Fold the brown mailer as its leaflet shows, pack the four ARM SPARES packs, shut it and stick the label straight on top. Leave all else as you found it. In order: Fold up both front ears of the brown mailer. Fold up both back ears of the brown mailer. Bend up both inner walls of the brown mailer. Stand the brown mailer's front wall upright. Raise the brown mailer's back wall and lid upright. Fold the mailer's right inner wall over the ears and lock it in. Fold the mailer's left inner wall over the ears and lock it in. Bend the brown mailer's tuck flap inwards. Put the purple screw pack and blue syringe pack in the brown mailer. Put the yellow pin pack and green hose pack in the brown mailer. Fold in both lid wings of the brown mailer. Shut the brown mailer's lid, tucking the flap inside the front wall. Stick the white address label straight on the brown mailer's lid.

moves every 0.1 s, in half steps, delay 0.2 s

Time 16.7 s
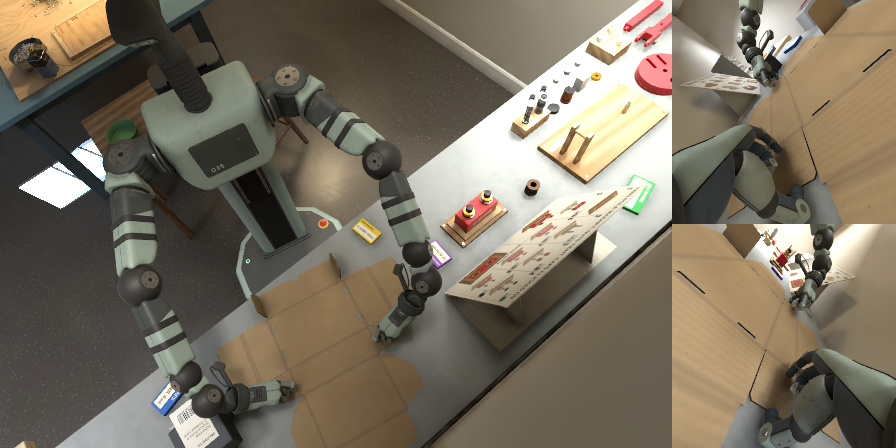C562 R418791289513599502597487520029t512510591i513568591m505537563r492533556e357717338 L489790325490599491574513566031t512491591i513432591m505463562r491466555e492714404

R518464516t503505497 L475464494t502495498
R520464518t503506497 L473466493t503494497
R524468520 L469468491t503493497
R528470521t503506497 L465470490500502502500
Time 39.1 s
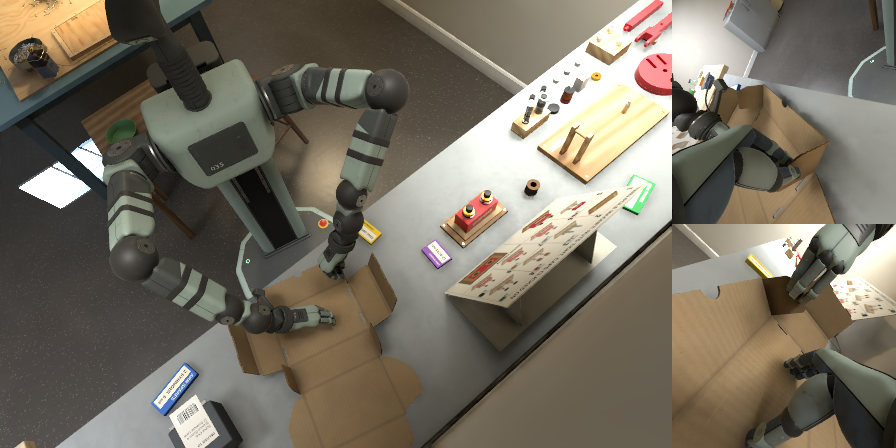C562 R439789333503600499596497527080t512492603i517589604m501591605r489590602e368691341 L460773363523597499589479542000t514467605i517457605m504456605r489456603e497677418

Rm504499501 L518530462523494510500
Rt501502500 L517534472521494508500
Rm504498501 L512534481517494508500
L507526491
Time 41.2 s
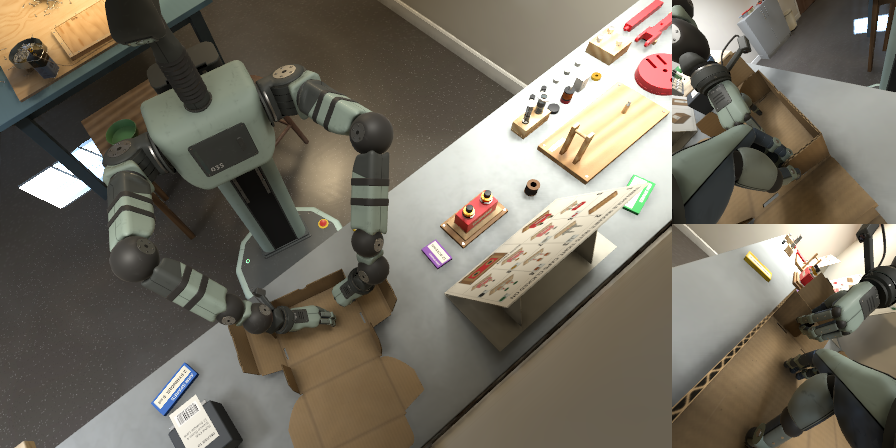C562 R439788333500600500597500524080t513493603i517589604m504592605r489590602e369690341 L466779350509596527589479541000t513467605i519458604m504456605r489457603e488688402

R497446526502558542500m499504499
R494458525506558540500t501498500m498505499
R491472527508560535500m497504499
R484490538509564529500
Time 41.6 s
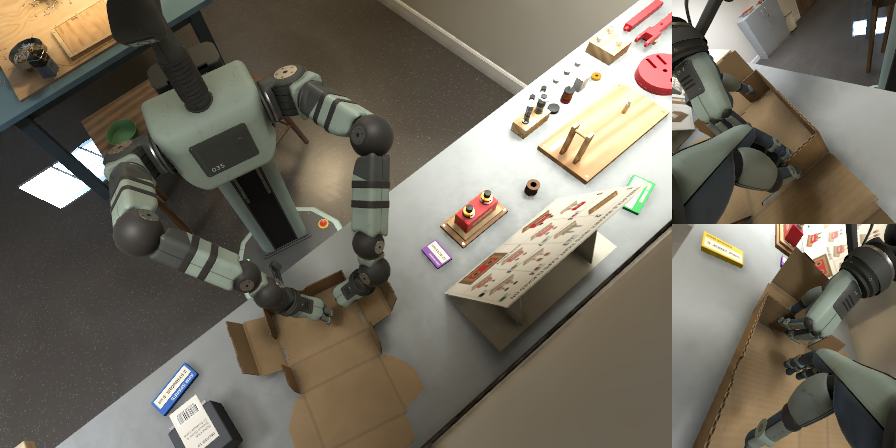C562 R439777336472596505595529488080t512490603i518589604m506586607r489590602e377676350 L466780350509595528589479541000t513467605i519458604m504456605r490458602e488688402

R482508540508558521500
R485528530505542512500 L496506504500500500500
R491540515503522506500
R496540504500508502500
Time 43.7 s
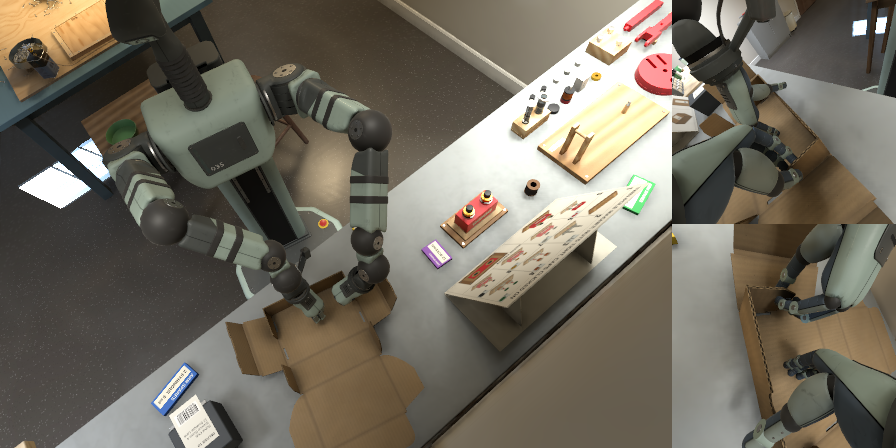C562 R436783345461587530568549445080t513488603i517588605m503585605r489590602e387680354 L467775350510596527589479541007t514472604i520453604m503452605r490454603e488686402

Rm500516498 L550476400455514472500i498491501r500491500
Ri500502499 L553502390460512478500
Rt499510502m500517497 L543514407470508485500
Rt499510503 L523512449
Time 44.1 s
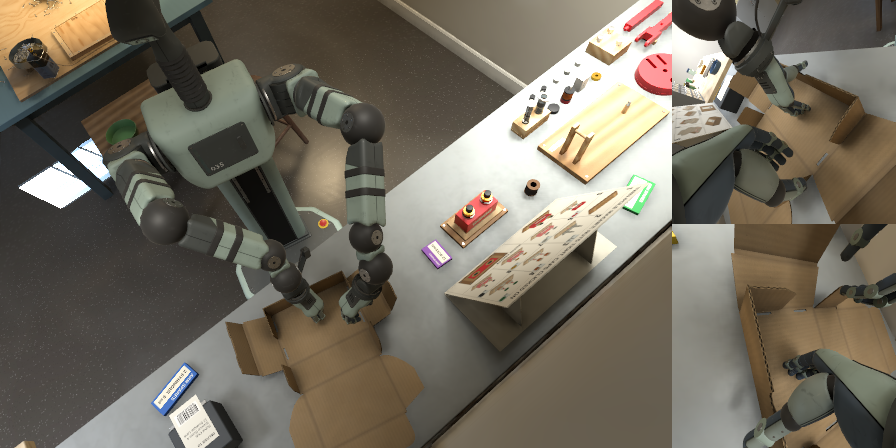C562 R436783345461587530568549445080t513489603i518587605m503586605r489590602e387680355 L476765332526597501588476540030t513482604i518440605m503439605r490439602e485681402

Rm499518497
Rt499507502m499520496
Rm499520496
Rm499521495 L502502498
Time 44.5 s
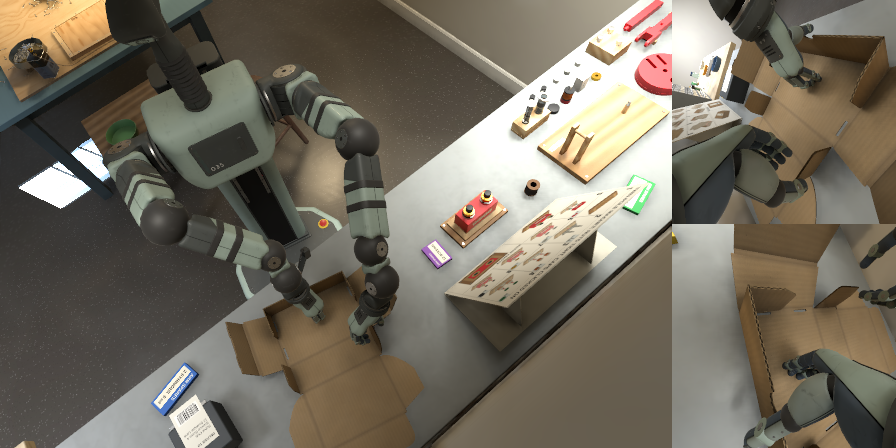C562 R436783345461587530568549445080t513490603i518585605m503586606r489590602e387680355 L480766322530595491588476540032t512483604i518439605m503438605r490438602e481686397

L502504498t500499501i500502500m500501501r500502500
Rm500522495 L498516498t500495501i500506500m500504501r500505500
Rt500507502 L496528500t500495500m500505500r500505500
Rm500523494 L498536500t500494500i500506500m500506500r500505500
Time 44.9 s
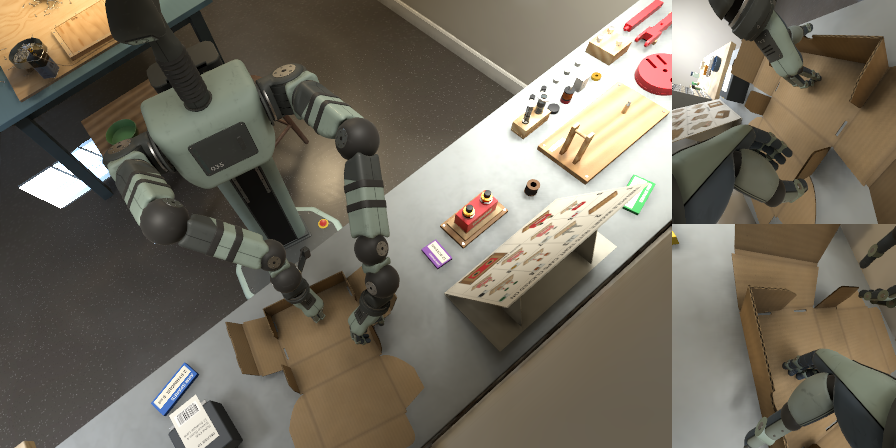C562 R436783345461587530568549445080t512490603i518585605m503586606r489590602e387680355 L481767322530595491588476540031t512482605i518440606m503439605r490439602e481686397

Rm500524494 L500536498t500494500i500506500m500506500r500505500
L500528498i500506500m500505500r500505500
Rt500506502m499525493 L500520498t500495500i500506500m500506500r500505500
L500512498t500494500i500506500m500506500r500505500
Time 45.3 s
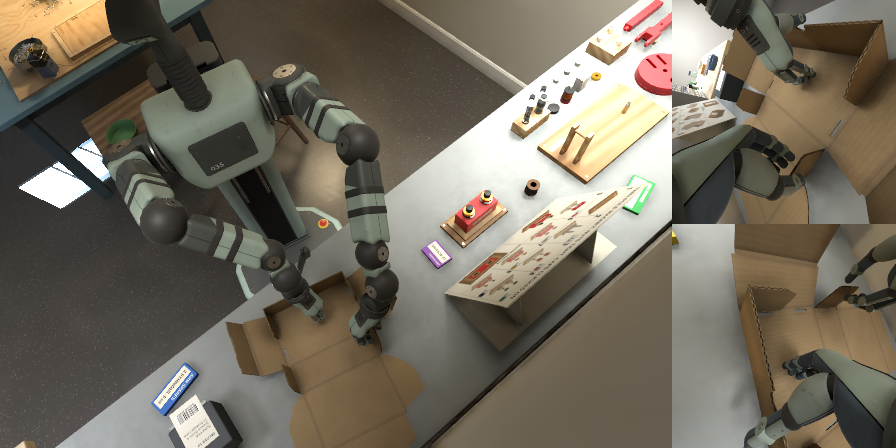C562 R436782345461587530568549445080t512490604i518585605m504586606r489590602e387680355 L480773322530595491588476540016t513475605i518448606m503446606r490446602e481689396

L500510498t500494500i500506500m500506500r500505500
Rm499526492 Lt500494499i500506499m500506499r500505500
L502506498t500494499m500506499r500505500
L502506498t501492497i499505498m500501499r500507500
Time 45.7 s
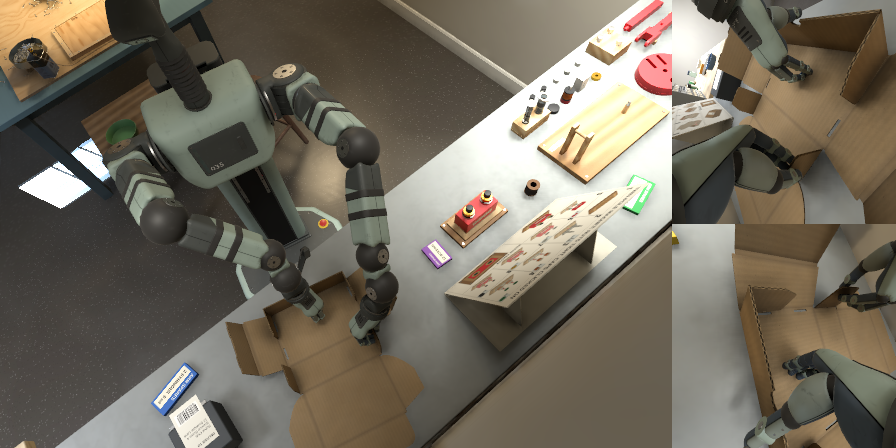C562 R436782345461587530568549445080t512490603i518586605m503587606r489590602e387680355 L480776322530595491588476540003t513469605i518454606m503453606r490452602e481691396

R496522500t500505501m499527491 Lt501485494i499509496m501502498r500506500
L502508498t502479491i499512495m501503498
L502508498r501504498
Rt499502501m499528491 L500506500r501505498
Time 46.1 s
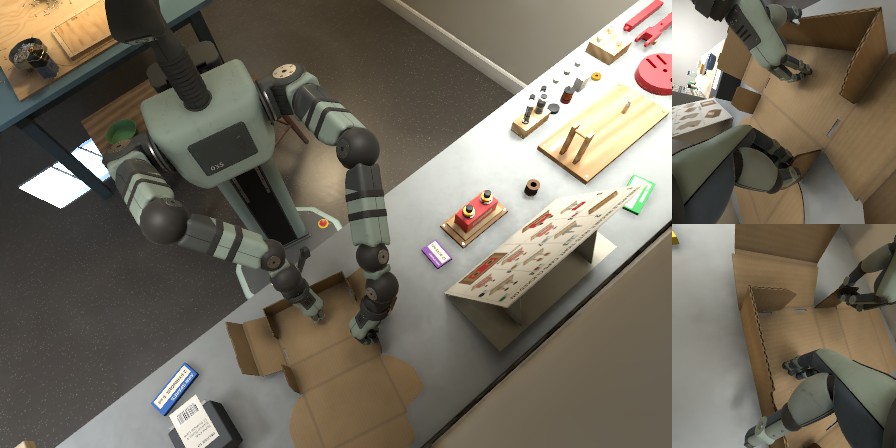C562 R436782345461587530568549445080t513492604i518586605m503587606r489590602e387680355 L480776322530595491588476540000t513468604i518456605m503456604r489458603e481692396

L500504502r501504498
Rt499501500m499529490 L499500506498500498500
L497496512494502497500
L494492519492504497500
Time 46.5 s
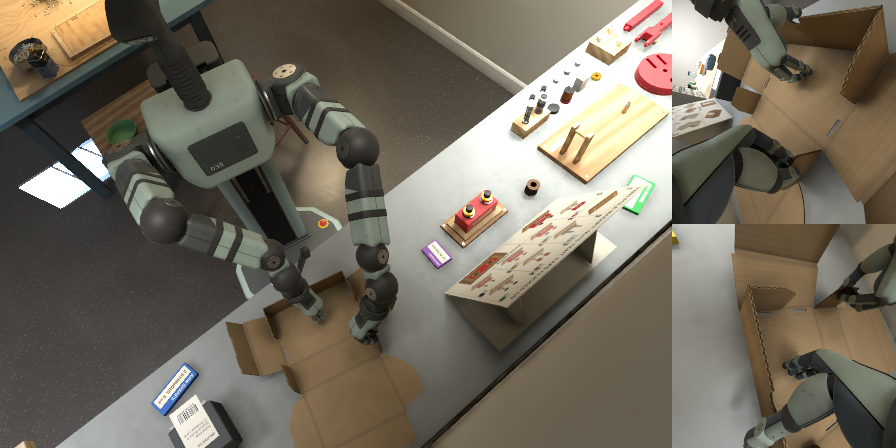C562 R436783345461587530568549445080t513490603i518586605m503586605r489590602e387680355 L480776322530595490588476540000t513468604i518457605m504457604r489459603e481692396

Rm499530490 L492490525489504495500e529476529
Rm499531489 L489490529487504493500
L488490535485504493500
L486494538483504494500
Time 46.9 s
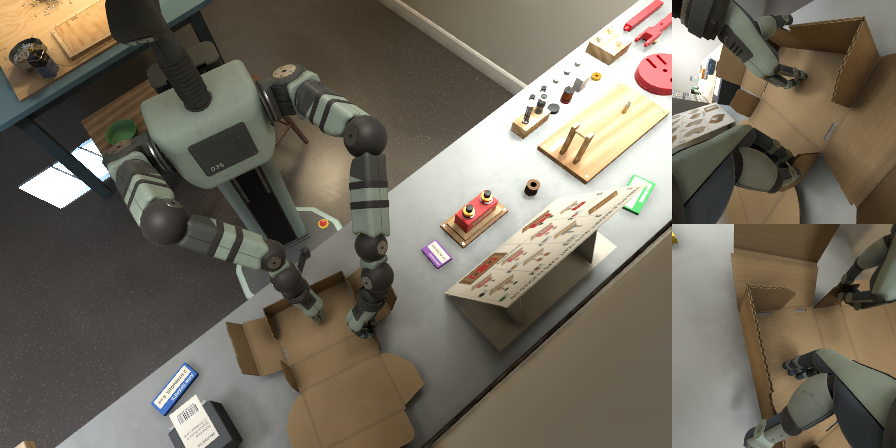C562 R436783345461587530568549445080t513491603i518586605m504586605r489590602e387680355 L479775326533593482588476540000t513468604i518456606m504456604r490459602e485687400

Rm498530489 L484500540483504492500
Rm497529490 L482506540483504492500
L482510540485506493500
Rt500503500m497526491 L484516538485506493500
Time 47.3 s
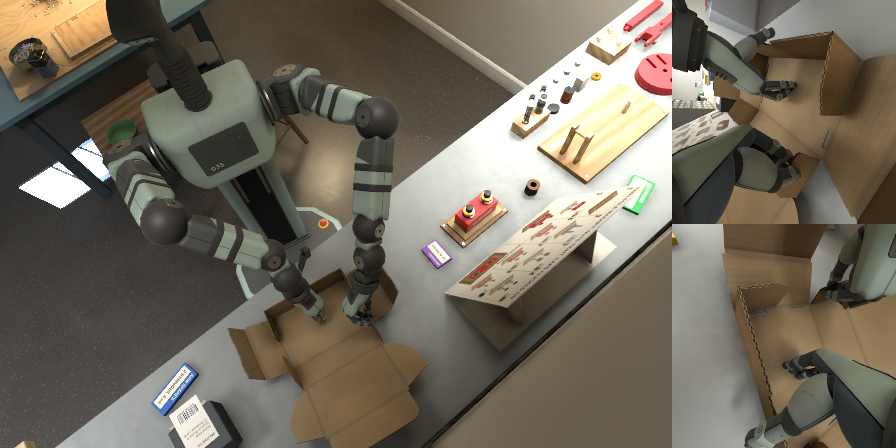C562 R436783345462588530568548445080t512491603i518586605m504590603r489590602e387680354 L476774333538588470588476541000t513467604i518456606m504457604r490460602e491683407

Rt501503500m497525492 L485522534485504493500
Rm496524492 L488518525491502495500t503480491i498513494m500501500r500501500
Rt501502500m496524493 L493512515498502498500
Rt500501500m496523493 L496506504
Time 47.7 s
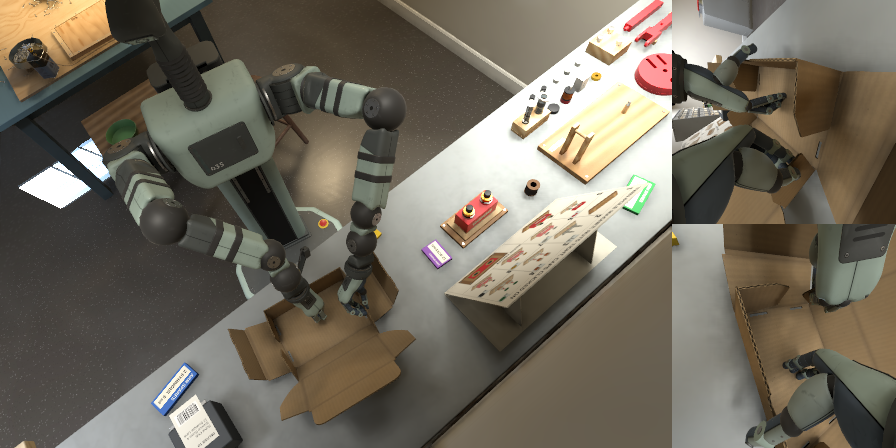C562 R436783345462588529569548445080t513493603i518587605m504591603r489590602e387680354 L474777339541581459588476541000t512467604i518456606m504457604r490461602e496682413

Rm497522494
hold
Rm496521495 Lt505481492r501503499
hold
Rm496520495
Rt499501500m496520495
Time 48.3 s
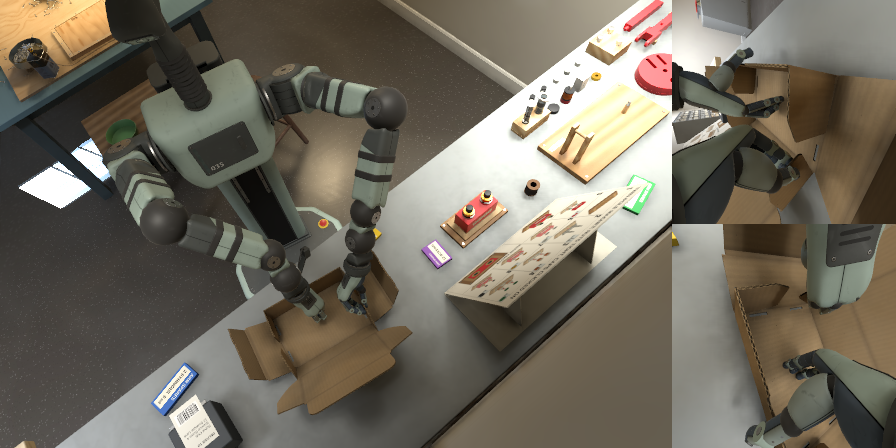C562 R437783345462588529569548445080t513493603i518587605m504590604r489590602e387680354 L474777339541581458588476541000t512467604i515456605m504457604r490460602e496683413

Rm496520496
Rm496519496
hold
Rm497519496
hold
hold
Rm497519496
hold
hold
Rm497518496
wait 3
Rm497518497
hold
Li501514494m499500500
hold
hold
Li502515493
hold
Li501514494
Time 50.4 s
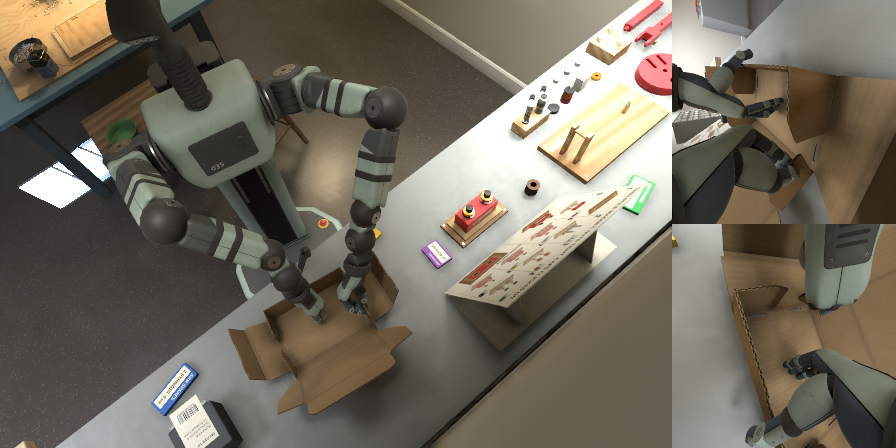C562 R437782345463588529569547445080t513493603i518588605m503588605r489590602e387680354 L474777339541581458588476540000t512467604i514456605m503456604r490460603e496683413

Rm497519495 Li498511495m501503498
Rm497520495 L495510511498496498500t502481492i497510496
L492522523489490495500
L491530529481490490500i499512495
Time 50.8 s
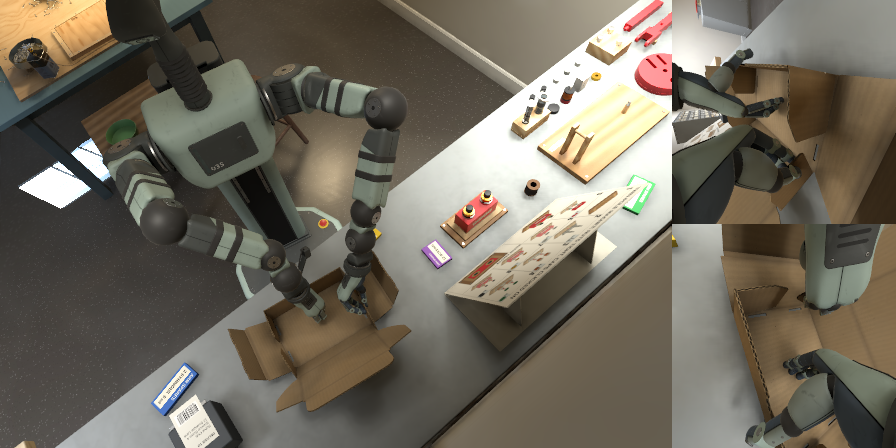C562 R437782345463588529569547445080t513493603i518588605m503588605r489590602e387680354 L474777339541581458588476541000t514467604i519456606m503457604r490461602e496683413

L491532527476498486500e519538512
Rm496520495 L494530521476504486500e519544512
L496528517479506488500t503480491i498510495m500501499r500503498e517542510
L497522512487504491500e508532503
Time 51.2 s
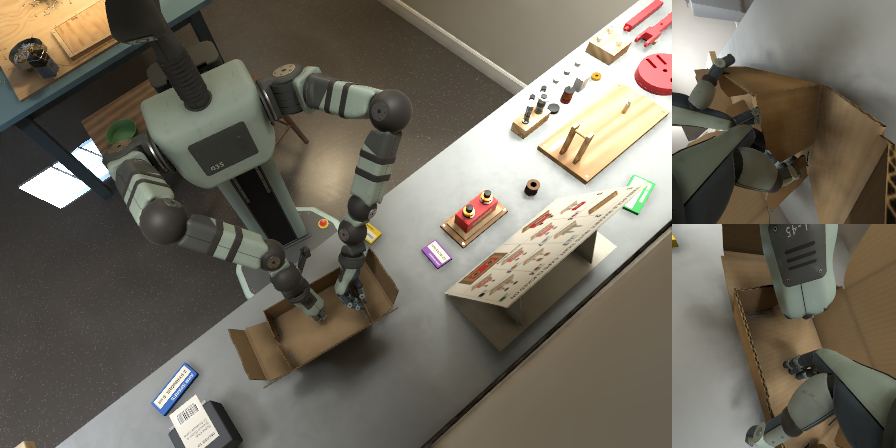C562 R437782345463588529569547445080t513493603i518588605m504589605r489590602e387680354 L472781343549570448585476548000t513468605i519456606m504457603r490460603e499687415

L497518508e506518503
L496514504502500500500e502508500
Rm497521494 L498512504
hold
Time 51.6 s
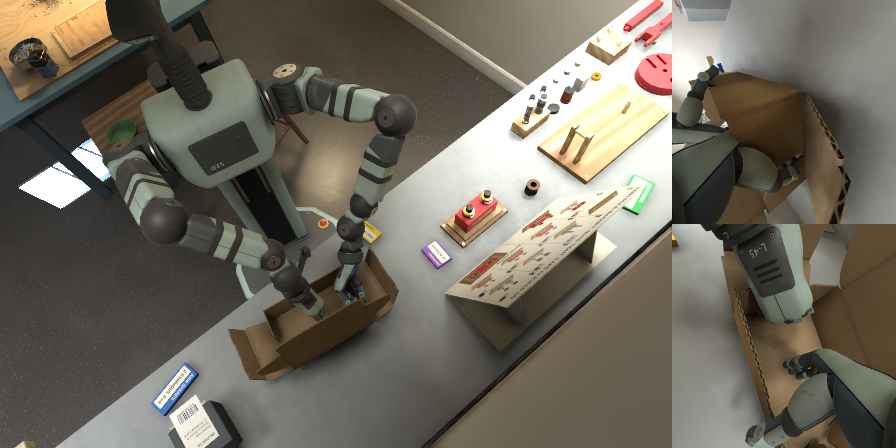C562 R437782345463588529569547445080t513493603i518588605m503589605r489590602e387680354 L472784344551563441585477548000t513467604i519456605m503457603r489460602e501693416

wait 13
Rm496521494
hold
hold
hold
Lt504481491i498512495m500501500
hold
hold
hold
hold
Rm496522493
hold
hold
hold
hold
Rm497521494
hold
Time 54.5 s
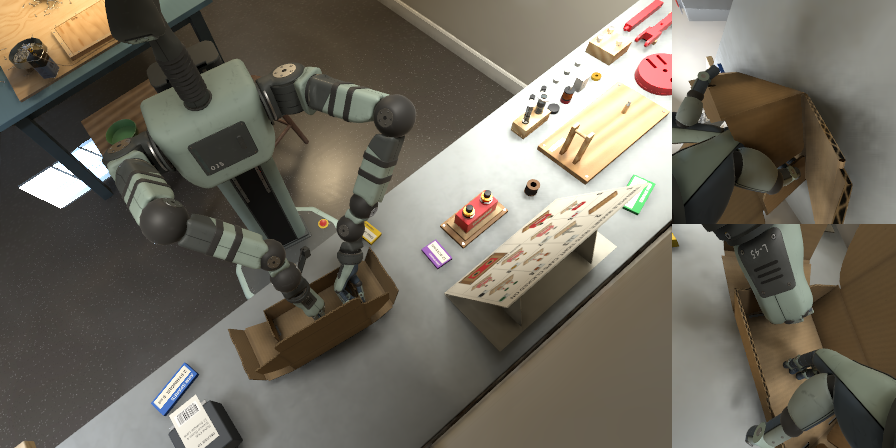C562 R437782345462588529569548445080t513493603i518588605m503589605r489590602e387680354 L471784344550564441585477548000t513467604i518456605m503457603r489460602e501693416

Rt499505503i500499500m498512498r500498500
R488506503t499507502i500496500m499498500r500495500
R486486505t500505501i500493500m500492500r500492500
R488456505t500503501i500492500m500486501r500490500
R494422505t500498500i500494499m500487501r500489500
R492406501i500493499m500489500r500489500e475446511
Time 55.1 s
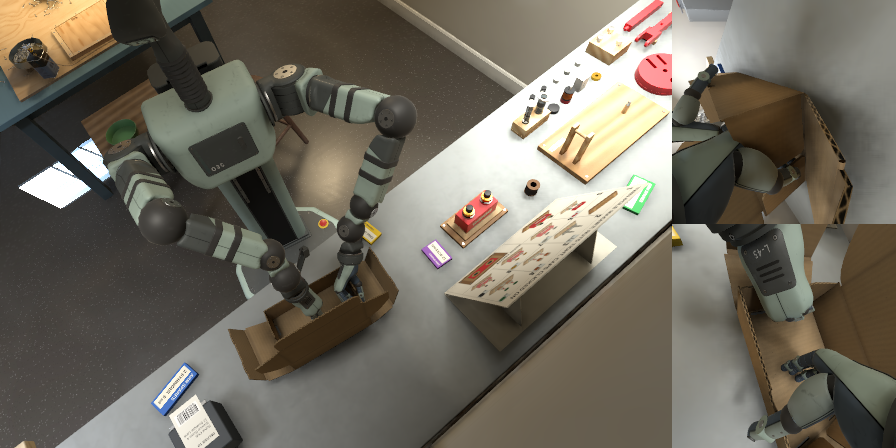C562 R435781345460586531568550446072t513497605i518580606m503585605r489583602e386679355 L471784344550564442585477547000t513467604i518456605m503457603r489460602e501693416

R489406491500498500500i500498500m500495500r500494500
R468424461495478490500i500496500m500495500r500496500
R442448427487452475500t500504501i500499500m500499500
R422464405483436468500t500512502i500494500m500498500
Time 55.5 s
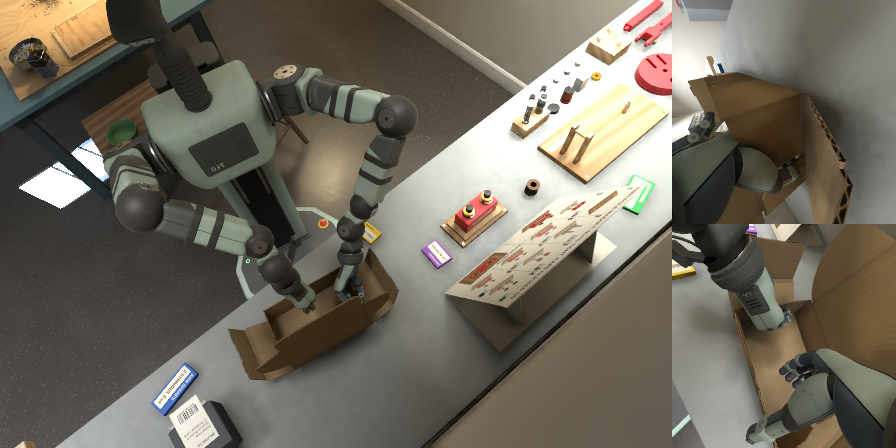C562 R434762344460587530569550448066t513495605i518573606m503573605r489572602e381668357 L471784344550564442585477547000t513467604i518456605m503457604r489460602e501693417

R415468400482432466500t500502500i500499500m500498500
R416470404482430464500t500502499i500499500
R418474408482430464500t500502499m500499500
R409486415488434463500t500507499e385542472
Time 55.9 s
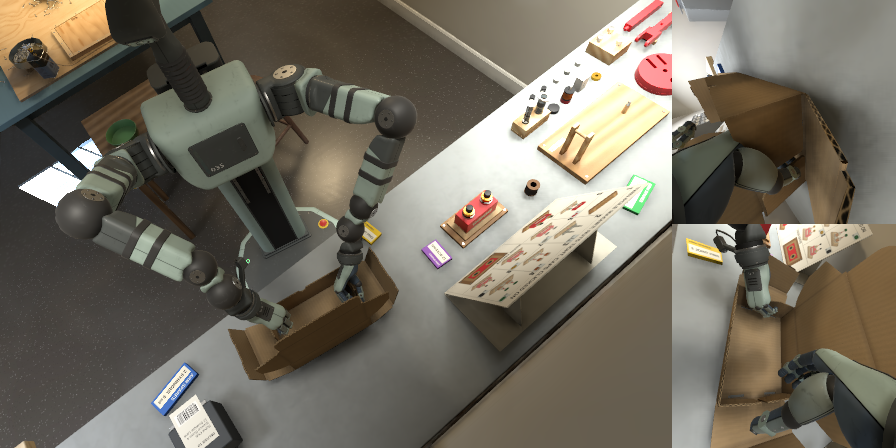C562 R419755324474596504594526480056t513501606i518570606m503570605r489571602e359660351 L471784344550564442585477547000t513467604i518456605m503457604r489460602e501692416

R401500418496436462500t500501500i500498500m500499500e398564468
R398514422500436462500t500508500i500493499m500497499e420582466 Lt503481493m500501500
R402524428500438464500t500501500i500501500m500501500
R433558453501458470500t500503500i500503500m500501500
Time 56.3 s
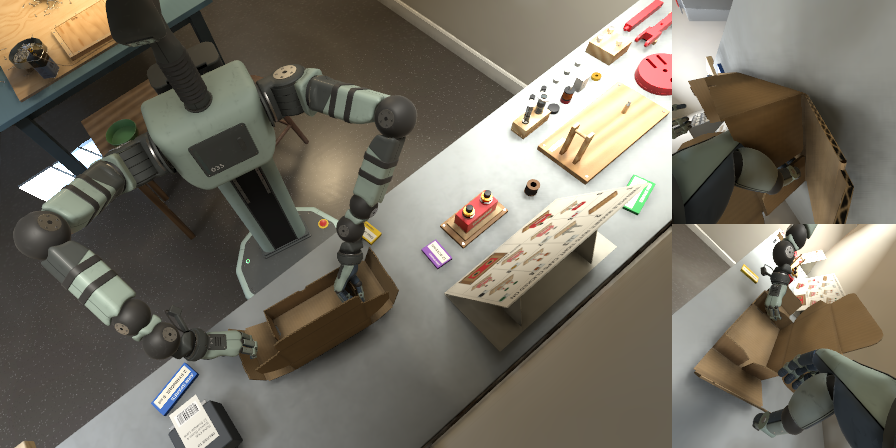C562 R401753306503600492597499525052t513505605i518569606m503569605r489570602e334667346 L471784344550564442585477547000t513467604i518456605m503457604r489460602e501693417

R472598481504482479500i500504500
R511610505509496485500
R532598519509500485500
R549556529508500483500
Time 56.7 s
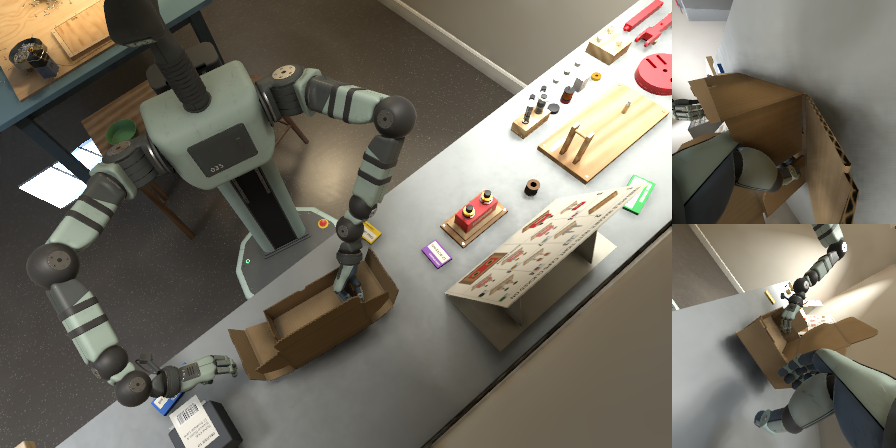C562 R390767297524597497585480548049t513508605i518570605m503570605r489570602e327687339 L471784344550564442585476547000t513467605i518456605m503457604r489460602e501693417

R558514534510502479500
R562482536513500475500
R558474536515500474500
R556474535515500474500
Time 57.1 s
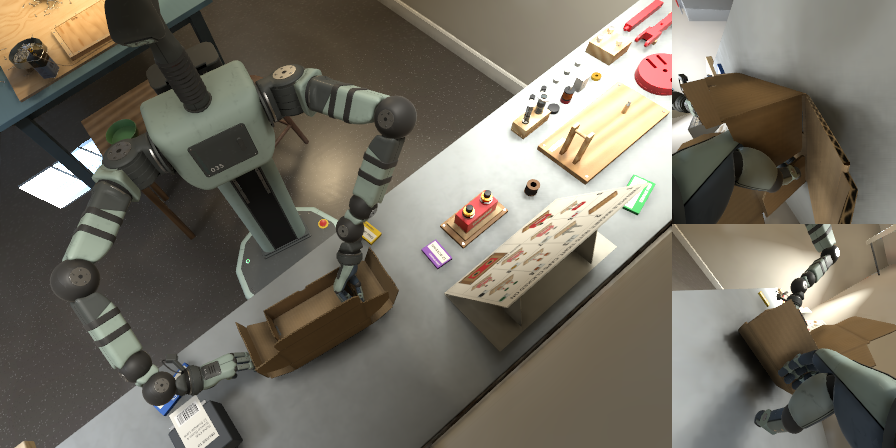C562 R400776303537593504582465546049t513508605i518570605m503569605r489570602e330701337 L471784344550564442585477547000t513467605i518456605m503457604r489460602e501692417

R556478533515500472500
R554482533513500475500
R551486531512500477500
R549488527508500483500
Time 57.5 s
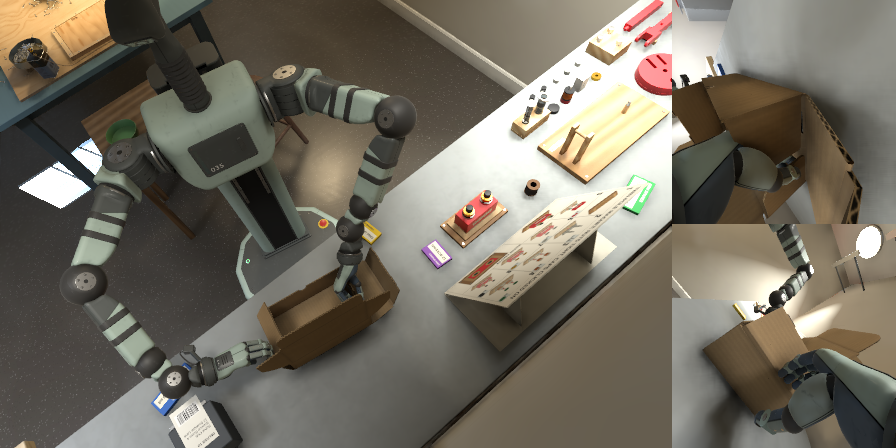C562 R412771310554583514573445541048t513508605i518568605m503570605r489570602e329708337 L471784344550564442585477547000t513467605i518456606m503457604r489460602e501693417

R547492525503500494500i500504500
R547498527490500521500i500508501
R545508530475498549500i501513501e547404491 Lt500482492i499513494m500502499
R539516526462498566500i501517502
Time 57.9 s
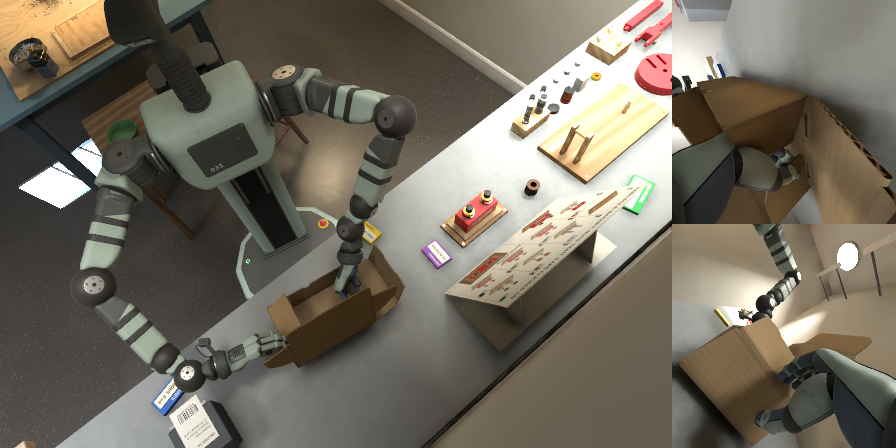C562 R421769314560578517569438538043t513508605i517559604m503570605r489570602e332713337 L471784344550564441585476547000t514467605i517455606m503457604r490463601e501693417

R526522521459500572500i501518501
R507522507467502554500i501509500 Li500516493
R498510500485500526500i500499500
R494506497i500495500 Li499514494
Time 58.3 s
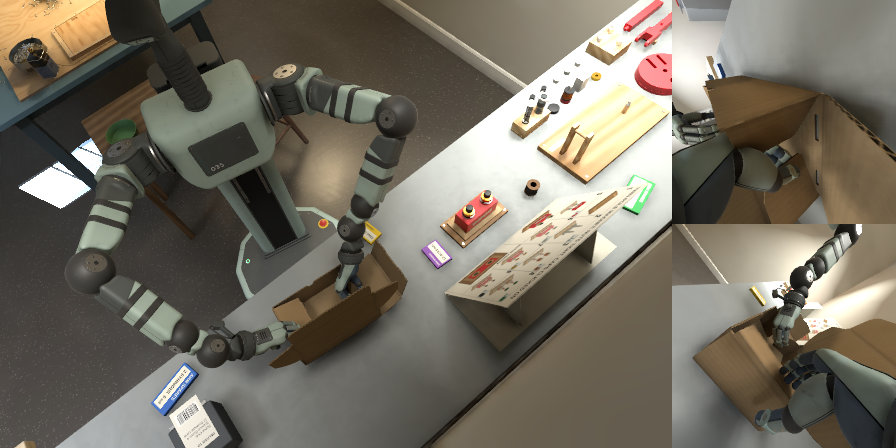C562 R427772318521598496586483548051t513508605i518575605m503570605r489570602e345692336 L472784345550564442585477548000t513466604i516454606m503458603r490463601e502693417

Ri500494500m500500501 Li495509497
Ri500496500
hold
Li497513494
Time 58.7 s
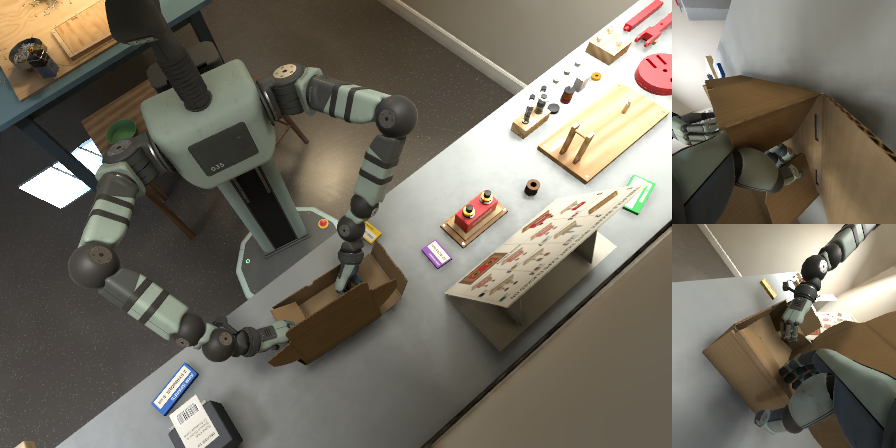C562 R426773317516598493587490549050t513508605i518571605m503570605r489570602e349687337 L472784345551564442585477548000t516467604i520454606m503459603r490463601e501693417

Ri500499500
R504500502502500496500
R513498507505498489500
R519496508509496485500
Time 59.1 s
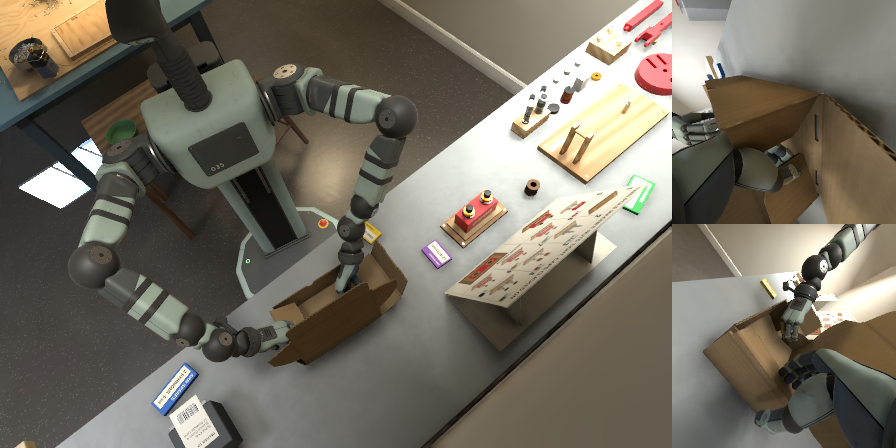C562 R426773317516598493587490549049t513508605i518570605m503570605r489570602e349687337 L472784345550564442585477548000t515467604i519454606m503459603r490463601e501693417

R521496510510494483500 Lt497483493i498514494
R521500510502496496500
R517506510489498515500
R513506509488498519500t500501499
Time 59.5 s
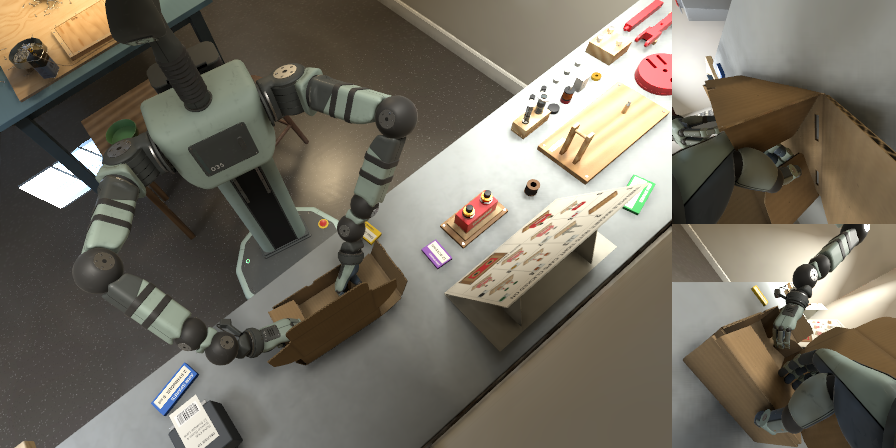C562 R431773319525597499584478550049t513508605i518570605m503570606r489570602e349692336 L472784345550564442585477548000t515467604i519454606m503459603r490463601e501693417

R505504506493500513500t499502499
Ri499499500
hold
R498500498 Lm501502499
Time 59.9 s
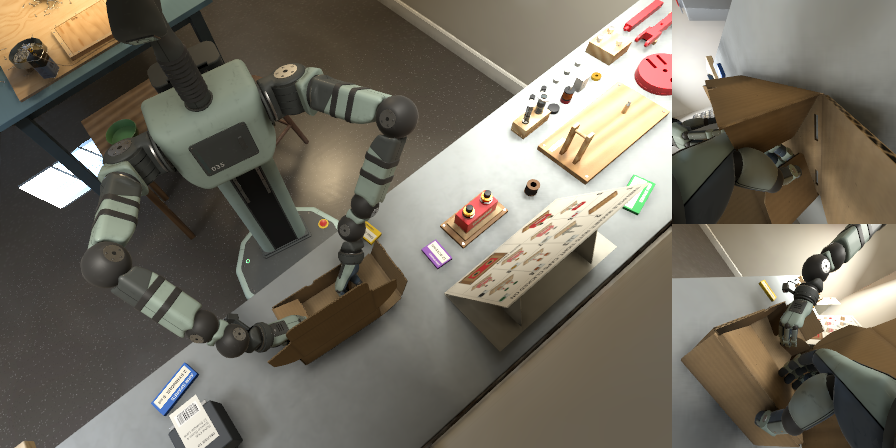C562 R433774320515599493585490552049t513508604i518570605m503570606r489570602e355688338 L472784345550564442585477548000t515467604i520454606m503459603r490463601e501693417

hold
hold
R500506502488500503500i501497500m500497499r500497500
R500514502477500506500i501495500m500494499r500495500
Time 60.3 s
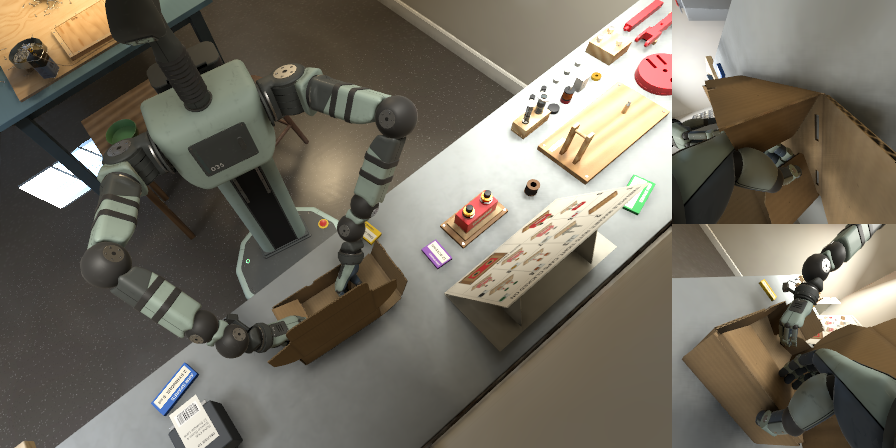C562 R433774320515599493585490552049t512508604i517570605m503570606r489570602e355688338 L472784345550564442585477548000t515467604i520454606m504459603r490463601e501693417

R500520500472500505500m500495500r500495500 Lt496483493m500501499
R498522496472500501500i500498500m500495500r500495500
R495520492474500497500i500501500m500495500r500495500
R495518492475500492500m500495500r500495500
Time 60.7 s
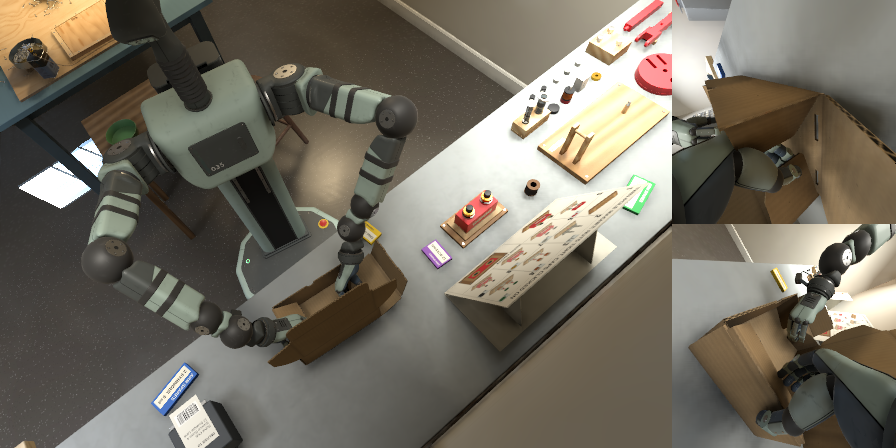C562 R433777320513597478585501552044t512509604i518566605m503565605r489566602e357685339 L472784345550564442585477548000t515467604i520454606m504459603r490463601e501693417

R495516494477500490500t500502500i500499500m500501500r500496500
R493514493479500488500t501509500i500495500m500499500
R493512491480498486500t501508500
R493510491482498486500t501507500i500494500m500498500r500499500
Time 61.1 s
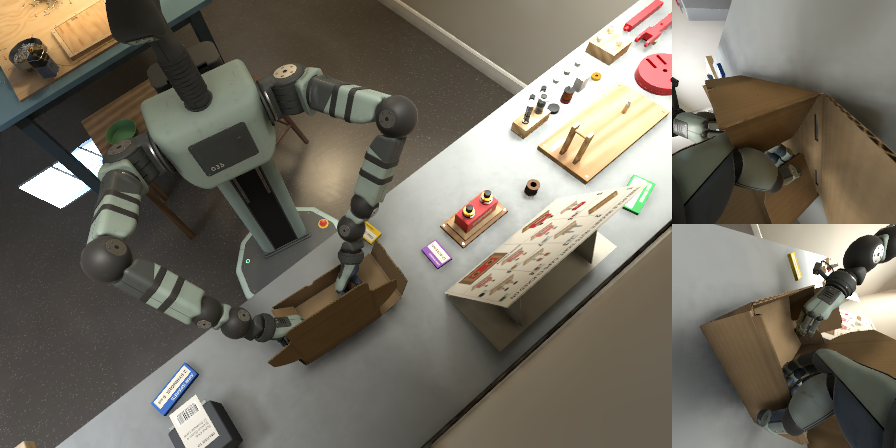C562 R433780318518591462585505552042t512510604i518567605m503563605r489560602e357685339 L472784345550564442585477548000t515467604i520454606m504459603r490463601e501693417

R493508493484500485500t500505500i500494500m500497500r500497500
R493506493484500484500t500504500i499494500m500497500r500497500
R493506493484500485500t500504499i499494499m500496499r500496500e477526492
R493506493487500487500t500504499i500493499m500496499r500496500e479524494
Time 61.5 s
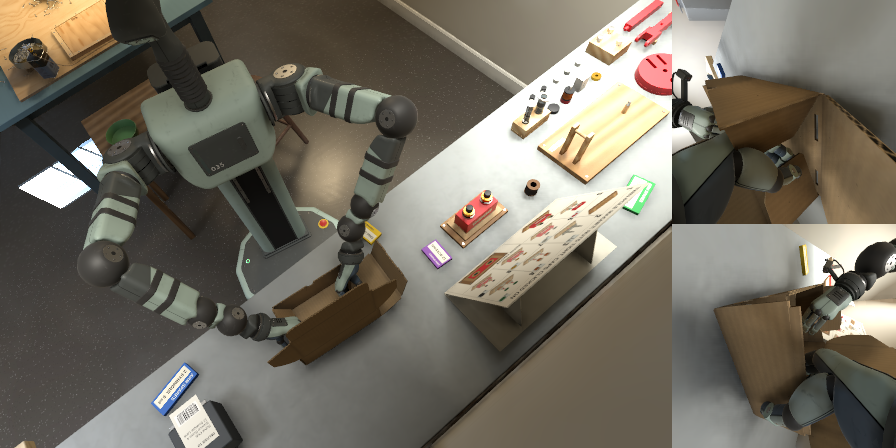C562 R432782316527583451585503552030t513519604i518563606m503560605r489558602e354687338 L472784345550564442585477548000t515467604i520454606m504459603r490463601e501693417

R491504493493500489500i500493499
R489504493t500504500i500493499m500497500
R493512495500500498500t500505500i500493499m500497500r500499500 Lt495484493
R498518498t500506499i500492499m500496500
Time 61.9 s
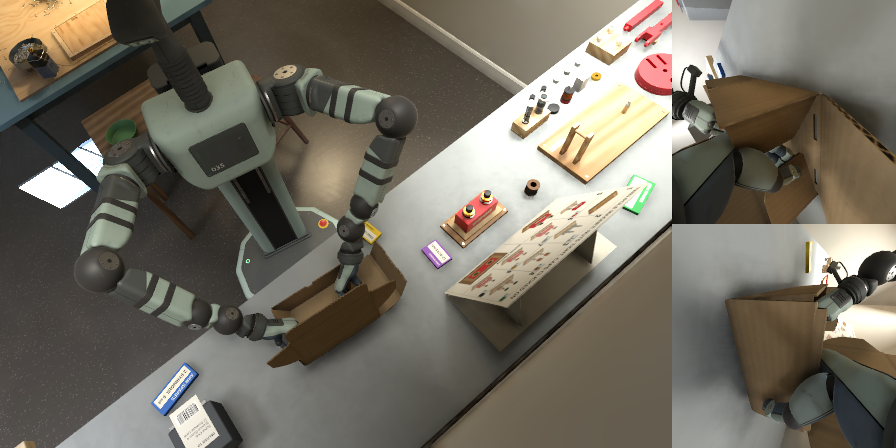C562 R431782315534577446585499552025t513522603i518561605m503557605r489553602e349691337 L472784345550564442585477548000t515467604i520454606m504459603r490463601e501693417

R498516500t501507498i500492498m500496499
Rt502508498
Rt502511498i500492499m501495499r500497500
Rt503512497i500492499
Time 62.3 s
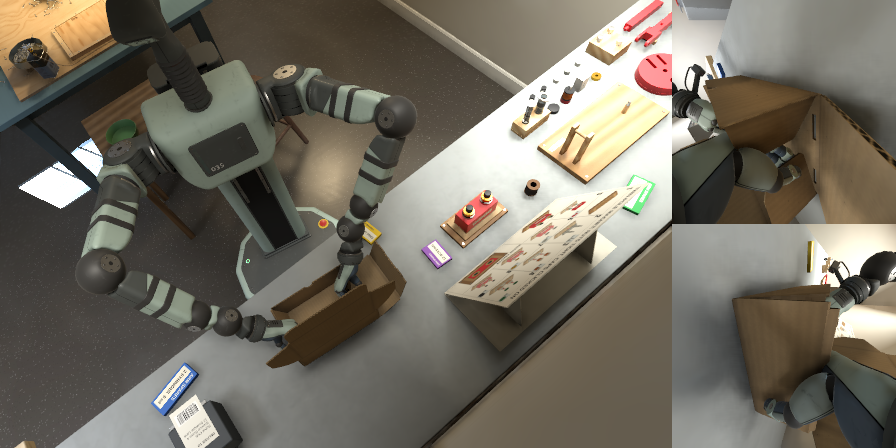C562 R431784314535576445585498552020t512523603i518558605m503555605r489553602e349693336 L471784345550564442585477548000t514467604i520454606m504459603r490463601e501693417

R498508500t503513497i499491499m500495499
Rt503514496i500496500m500495500r500493499
Ri500491497m500492496r501491496
Rr501492496
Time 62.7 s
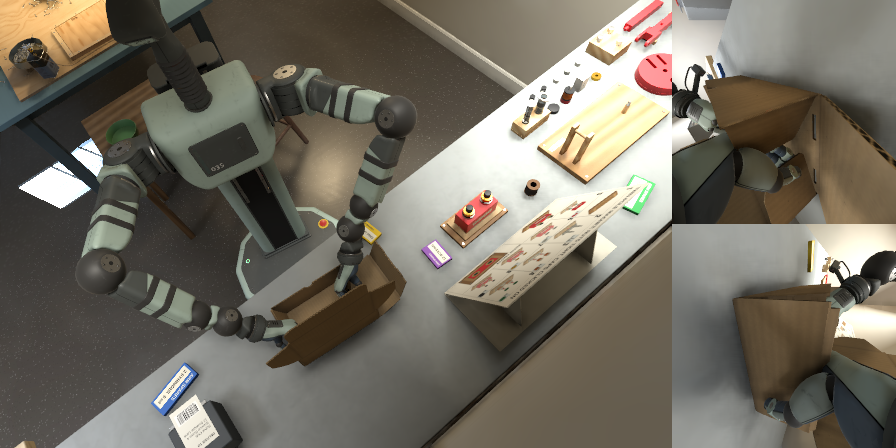C562 R431784314535576445585498552018t512524604i517556605m503554605r489551602e349693336 L471784345550564442585477548000t514467604i520454606m504459603r490463601e501693417

Rr501494497
Ri500493498
Rm500495498
hold
hold
